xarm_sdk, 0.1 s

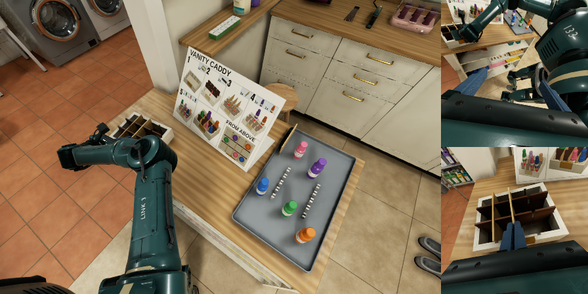R 597 -55 914, 63 -47 -61, -60 -80 0, 3. L 241 258 1183, 0 -81 -59, -99 -9 13, 110. Base. Camera 118 -336 1542, 53 -7 -84, -15 -99 -1
right.set_servo_cartesian([596.9, -54.7, 913.9, -180.0, -52.2, -36.9])
right.set_gripper_position(23)
left.set_servo_cartesian([240.6, 258.3, 1183.3, 167.6, -52.9, -74.7])
left.set_gripper_position(850)
base.move(0.0, 0.0, 0.0)

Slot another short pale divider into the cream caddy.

right.set_servo_cartesian([596.8, -54.8, 914.0, -180.0, -52.2, -36.9])
right.set_gripper_position(131)
base.move(-0.1, -0.1, 0.0)
